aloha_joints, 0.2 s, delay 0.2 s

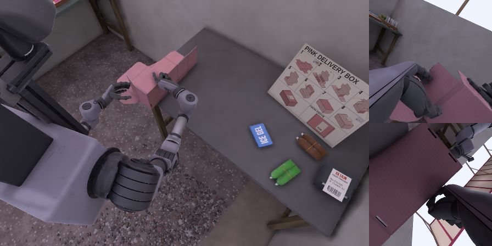R joints 20 -7 60 -85 61 -24, 628 5 986, 89 42 18, -42 91 -8, 0, tips 33 78 95, 27 111 121, 5 40 64, -11 37 58, -27 36 54. L joints -12 11 90 -82 20 167, 500 183 900, 51 -81 -29, -85 -52 -4, 64, tips 15 -11 125, 24 -90 126, 5 -90 125, -15 -92 121, -37 -91 108. Torso joints 483. Base. Camera -4 -402 1810, 41 22 -88, 36 -93 -6
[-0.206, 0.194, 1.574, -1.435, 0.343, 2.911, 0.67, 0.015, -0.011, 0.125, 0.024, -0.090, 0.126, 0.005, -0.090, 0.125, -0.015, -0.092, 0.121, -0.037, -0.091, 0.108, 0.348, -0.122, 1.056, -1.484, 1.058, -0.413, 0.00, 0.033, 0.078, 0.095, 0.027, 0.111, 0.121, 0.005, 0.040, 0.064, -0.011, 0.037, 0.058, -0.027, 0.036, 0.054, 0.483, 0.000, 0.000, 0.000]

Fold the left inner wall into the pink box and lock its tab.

[-0.054, 0.177, 1.434, -1.507, 0.539, 2.934, 0.76, 0.015, -0.003, 0.124, 0.024, -0.091, 0.125, 0.005, -0.091, 0.125, -0.015, -0.091, 0.121, -0.038, -0.090, 0.109, 0.338, -0.120, 1.046, -1.476, 1.058, -0.456, 0.00, 0.033, 0.077, 0.095, 0.027, 0.112, 0.120, 0.005, 0.041, 0.064, -0.011, 0.037, 0.058, -0.027, 0.036, 0.054, 0.482, 0.000, 0.000, 0.000]
